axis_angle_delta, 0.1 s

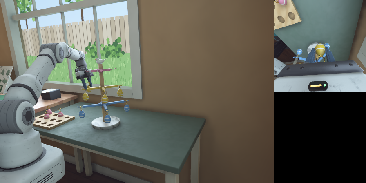R 697 244 207, -6 -30 -95, 98 -18 -1, 34. Camera -278 -691 487, 84 48 -24, 48 -88 -5

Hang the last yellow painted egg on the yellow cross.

position: 1.9 -4.7 1.2; rotation: -0.06 0.01 -1.00 15.5; gripper: 2.8
